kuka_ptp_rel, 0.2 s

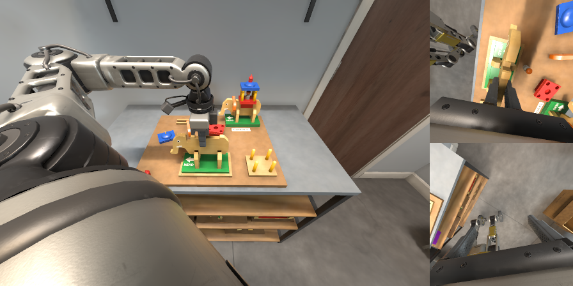R joints -23 126 40 111 -55 89 -141, 368 -285 1159, 0 0 -100, 0 -100 0, 110. L joints 102 83 -100 131 -88 90 1, 312 316 996, 0 0 -100, 73 69 0, 14. Torso joints 443. Base. Head 44 45. Camera 99 57 1318, 51 49 -71, 69 -72 0

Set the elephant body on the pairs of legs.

L: PTP_REL {A1 -0.65, A2 -0.03, A3 -0.34, A4 -0.03, A5 -0.70, A6 -0.69, A7 0.00}
L: GRIP(0.0)
